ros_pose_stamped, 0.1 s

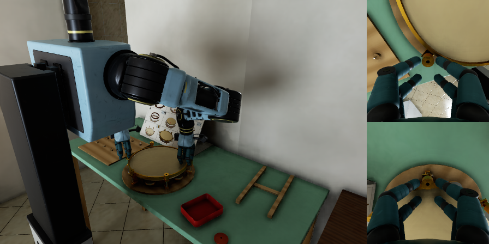R 436 -32 79, 0 0 -100, -90 -44 0, 25, tips 18 -21 131, 19 20 131, -19 20 131, -19 -20 131. L 276 216 80, 0 -1 -100, -38 -93 1, 24, tips 19 21 131, 19 -20 131, -19 -19 131, -19 19 131. Base. Camera -268 -658 651, 68 62 -38, 67 -74 0
right_pose: {position: {x: 0.4364, y: -0.0315, z: 0.0791}, orientation: {x: 0.848, y: -0.530, z: 0.002, w: 0.001}}
right_gripper: {position: 0.0249}
right_thumb: {thumb_x: 0.0182, thumb_y: -0.0207, thumb_z: 0.1309}
right_index: {index_x: 0.0186, index_y: 0.0204, index_z: 0.1312}
right_middle: {middle_x: -0.0186, middle_y: 0.0199, middle_z: 0.1309}
right_ring: {ring_x: -0.0186, ring_y: -0.0199, ring_z: 0.1309}
left_pose: {position: {x: 0.2759, y: 0.2160, z: 0.0799}, orientation: {x: 0.981, y: -0.193, z: -0.002, w: 0.003}}
left_gripper: {position: 0.0245}
left_thumb: {thumb_x: 0.0187, thumb_y: 0.0206, thumb_z: 0.1307}
left_index: {index_x: 0.0186, index_y: -0.0201, index_z: 0.1310}
left_middle: {middle_x: -0.0186, middle_y: -0.0194, middle_z: 0.1305}
left_ring: {ring_x: -0.0186, ring_y: 0.0194, ring_z: 0.1306}
base: {forward: 0.0000, left: 0.0000, turn_left: 0.000}

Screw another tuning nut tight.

right_pose: {position: {x: 0.4282, y: -0.0404, z: 0.0790}, orientation: {x: 0.978, y: -0.207, z: 0.001, w: 0.001}}
right_gripper: {position: 0.0250}
right_thumb: {thumb_x: 0.0182, thumb_y: -0.0208, thumb_z: 0.1309}
right_index: {index_x: 0.0186, index_y: 0.0198, index_z: 0.1311}
right_middle: {middle_x: -0.0186, middle_y: 0.0206, middle_z: 0.1308}
right_ring: {ring_x: -0.0186, ring_y: -0.0206, ring_z: 0.1308}
left_pose: {position: {x: 0.2755, y: 0.2040, z: 0.0804}, orientation: {x: 0.990, y: 0.141, z: -0.001, w: 0.004}}
left_thumb: {thumb_x: 0.0187, thumb_y: 0.0202, thumb_z: 0.1307}
left_index: {index_x: 0.0186, index_y: -0.0193, index_z: 0.1308}
left_middle: {middle_x: -0.0186, middle_y: -0.0204, middle_z: 0.1309}
left_ring: {ring_x: -0.0186, ring_y: 0.0196, ring_z: 0.1307}
base: {forward: 0.0001, left: -0.0002, turn_left: 0.000}
